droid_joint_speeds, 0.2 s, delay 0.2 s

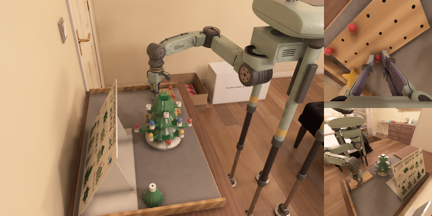R joints 79 97 -86 112 98 -91 71, 649 -177 46, 0 0 -100, 62 79 0, 17. Torso joints 598. Base. Camera 798 901 756, -13 -80 -59, -99 16 0

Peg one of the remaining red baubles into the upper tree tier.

[-0.11, 0.10, 0.20, -0.07, 0.20, -0.16, 0.04, 0.90, 0.000, 0.000, 0.000, 0.00]
